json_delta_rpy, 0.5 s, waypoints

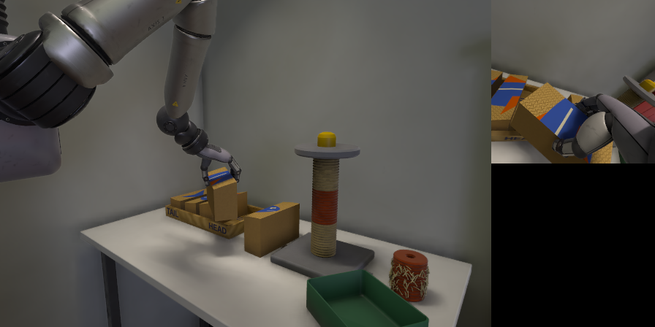R 460 -105 913, 23 18 -96, 79 -61 7, 49, tips 13 9 105, 18 71 105, 3 71 105, -11 71 102. Base. Camera -92 -625 1090, 77 61 -17, 62 -79 -1

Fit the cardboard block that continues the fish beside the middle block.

{"arm": {"position": {"x": 62.5, "y": 15.6, "z": 19.8}, "rotation": {"roll": 1.7, "pitch": -0.9, "yaw": -24.0}, "grip": 0.43, "thumb": {"thumb_x": 0.2, "thumb_y": 16.6, "thumb_z": -1.8}, "index": {"index_x": 0.0, "index_y": -8.4, "index_z": 0.1}, "middle": {"middle_x": -0.1, "middle_y": -4.6, "middle_z": -0.7}, "ring": {"ring_x": 0.0, "ring_y": -2.0, "ring_z": 0.0}}, "base": {"forward": 0.0, "left": -0.2, "turn_left": 0.0}}
